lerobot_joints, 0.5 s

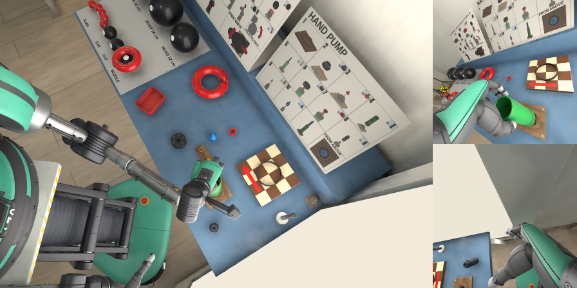R joints -36 -5 -18 139 -23 -72 107, 322 -114 941, 52 55 -65, 21 -82 -52, 96, tips 15 -12 123, 21 106 124, 4 106 125, -13 107 122, -28 104 102. L joints 17 1 -26 95 -31 -113 91, 449 165 919, 1 -1 -100, -23 -97 0, 56, tips 14 -11 124, 24 -83 126, 6 -82 125, -10 -40 66, -21 -39 60. Torso joints 385. Camera 474 12 1759, -3 30 -95, 100 10 0
{"right_j1.pos": -35.6, "right_j2.pos": -5.4, "right_j3.pos": -18.0, "right_j4.pos": 139.2, "right_j5.pos": -23.1, "right_j6.pos": -72.3, "right_j7.pos": 106.7, "right_grip.pos": 100, "right_thumb_x.pos": 15.0, "right_thumb_y.pos": -12.0, "right_thumb_z.pos": 123.1, "right_index_x.pos": 21.1, "right_index_y.pos": 105.7, "right_index_z.pos": 124.2, "right_middle_x.pos": 4.0, "right_middle_y.pos": 106.3, "right_middle_z.pos": 125.3, "right_ring_x.pos": -12.5, "right_ring_y.pos": 106.7, "right_ring_z.pos": 121.6, "right_little_x.pos": -28.1, "right_little_y.pos": 104.4, "right_little_z.pos": 102.2, "left_j1.pos": 17.3, "left_j2.pos": 1.2, "left_j3.pos": -26.4, "left_j4.pos": 94.7, "left_j5.pos": -30.6, "left_j6.pos": -112.8, "left_j7.pos": 90.5, "left_grip.pos": 59, "left_thumb_x.pos": 14.4, "left_thumb_y.pos": -10.8, "left_thumb_z.pos": 124.4, "left_index_x.pos": 24.2, "left_index_y.pos": -82.6, "left_index_z.pos": 125.7, "left_middle_x.pos": 6.1, "left_middle_y.pos": -82.1, "left_middle_z.pos": 125.3, "left_ring_x.pos": -9.6, "left_ring_y.pos": -39.8, "left_ring_z.pos": 65.7, "left_little_x.pos": -21.0, "left_little_y.pos": -38.8, "left_little_z.pos": 59.9, "t1.pos": 385.2}

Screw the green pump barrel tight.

{"right_j1.pos": -35.6, "right_j2.pos": -5.3, "right_j3.pos": -17.9, "right_j4.pos": 139.1, "right_j5.pos": -23.0, "right_j6.pos": -72.3, "right_j7.pos": 106.6, "right_grip.pos": 100, "right_thumb_x.pos": 14.9, "right_thumb_y.pos": -12.0, "right_thumb_z.pos": 123.1, "right_index_x.pos": 21.1, "right_index_y.pos": 105.6, "right_index_z.pos": 124.2, "right_middle_x.pos": 3.9, "right_middle_y.pos": 106.3, "right_middle_z.pos": 125.3, "right_ring_x.pos": -12.6, "right_ring_y.pos": 106.7, "right_ring_z.pos": 121.6, "right_little_x.pos": -28.1, "right_little_y.pos": 104.4, "right_little_z.pos": 102.2, "left_j1.pos": 19.3, "left_j2.pos": -11.7, "left_j3.pos": -15.8, "left_j4.pos": 85.6, "left_j5.pos": -44.7, "left_j6.pos": -115.8, "left_j7.pos": 97.3, "left_grip.pos": 59, "left_thumb_x.pos": 14.5, "left_thumb_y.pos": -10.9, "left_thumb_z.pos": 124.4, "left_index_x.pos": 24.2, "left_index_y.pos": -83.0, "left_index_z.pos": 125.7, "left_middle_x.pos": 6.1, "left_middle_y.pos": -82.5, "left_middle_z.pos": 125.3, "left_ring_x.pos": -9.8, "left_ring_y.pos": -40.2, "left_ring_z.pos": 65.3, "left_little_x.pos": -20.8, "left_little_y.pos": -38.7, "left_little_z.pos": 59.8, "t1.pos": 385.7}
